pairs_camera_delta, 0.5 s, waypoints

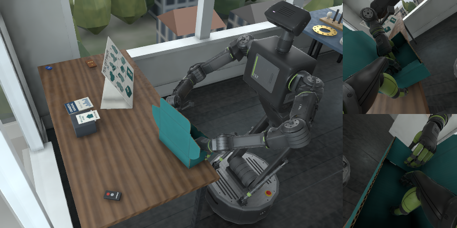R 52 149 1516, -9 77 63, 44 60 -67, 77, tips 16 0 124, 21 91 125, 4 92 125, -12 92 121, -27 93 108. L 147 195 1416, -12 69 71, 63 60 -48, 55, tips 15 -12 125, 21 -82 125, 4 -83 126, -13 -83 121, -27 -84 109. Base. Camera 1134, 3 -75 -66

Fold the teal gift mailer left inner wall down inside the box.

R: position x=+0 y=+8 z=+12 rotation rx=+0.5 ry=-0.1 rz=-0.1 grip=-4 thumb thumb_x=-1 thumb_y=+3 thumb_z=+0 index index_x=+0 index_y=+0 index_z=+1 ring ring_x=+0 ring_y=+0 ring_z=+0 little little_x=+0 little_y=+1 little_z=-1 | L: position x=-9 y=+33 z=+1 rotation rx=-7.5 ry=+1.3 rz=-2.1 grip=-1 thumb thumb_x=+0 thumb_y=+1 thumb_z=+0 index index_x=+0 index_y=+1 index_z=+0 middle middle_x=+0 middle_y=+2 middle_z=-1 little little_x=+0 little_y=+0 little_z=+0 | base forward=+0 left=+0 turn_left=+0.0
